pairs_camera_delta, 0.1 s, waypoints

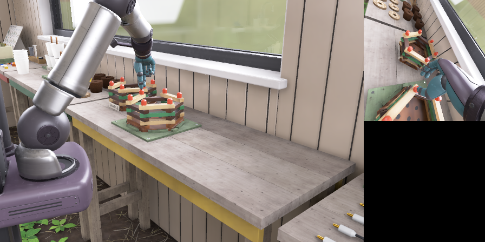R -157 -142 1317, 1 95 31, -5 -31 95, 32, tips 15 22 124, 24 70 126, 6 70 125, -10 40 66, -22 39 60. Base. Camera 422, -1 -95 -32

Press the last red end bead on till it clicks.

position x=+0 y=+17 z=+4 rotation rx=+0.5 ry=-0.2 rz=+0.1 grip=-3 thumb thumb_x=+1 thumb_y=+2 thumb_z=+0 index index_x=-1 index_y=+1 index_z=+0 middle middle_x=+0 middle_y=+1 middle_z=+0 ring ring_x=+0 ring_y=+1 ring_z=+0 little little_x=+0 little_y=+0 little_z=+0 | base forward=-1 left=+0 turn_left=+0.0
